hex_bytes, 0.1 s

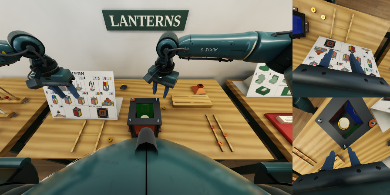R 63 326 314, -1 100 0, -87 -1 49, 40. L -341 317 293, -1 100 -2, -100 -1 -1, 52. Base. Head 0 49. Camera 567, 0 75 66, 100 0 0

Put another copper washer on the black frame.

7736D58067FD7FE7EEA2380080080080080080086F800800800800800
